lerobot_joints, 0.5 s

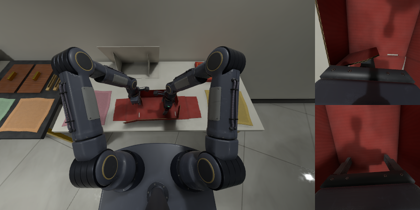R joints -8 61 3 97 -25 26 -60, 463 -44 16, -1 20 -98, 100 4 0, 100. L joints 1 58 3 95 -30 31 -63, 490 130 22, 0 -13 -99, -100 0 0, 0. Torso joints 558. Base. Head 0 60. Camera 38 0 775, 50 0 -87, 0 -100 0
{"right_j1.pos": -8.1, "right_j2.pos": 61.1, "right_j3.pos": 2.8, "right_j4.pos": 97.3, "right_j5.pos": -25.1, "right_j6.pos": 25.6, "right_j7.pos": -59.7, "right_grip.pos": 91, "left_j1.pos": 1.3, "left_j2.pos": 57.6, "left_j3.pos": 3.5, "left_j4.pos": 94.8, "left_j5.pos": -30.3, "left_j6.pos": 31.4, "left_j7.pos": -62.6, "left_grip.pos": 0, "t1.pos": 558.0, "forward.pos": 0.0, "left.pos": 0.0, "turn_left.pos": 0.0, "pan.pos": 0.0, "tilt.pos": 59.9}

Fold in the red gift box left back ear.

{"right_j1.pos": -7.7, "right_j2.pos": 62.6, "right_j3.pos": 2.5, "right_j4.pos": 96.8, "right_j5.pos": -25.4, "right_j6.pos": 24.4, "right_j7.pos": -59.9, "right_grip.pos": 91, "left_j1.pos": -2.6, "left_j2.pos": 61.7, "left_j3.pos": 4.7, "left_j4.pos": 87.7, "left_j5.pos": -28.9, "left_j6.pos": 35.3, "left_j7.pos": -60.5, "left_grip.pos": 0, "t1.pos": 557.0, "forward.pos": 0.0, "left.pos": 0.0, "turn_left.pos": 0.0, "pan.pos": 0.0, "tilt.pos": 59.8}
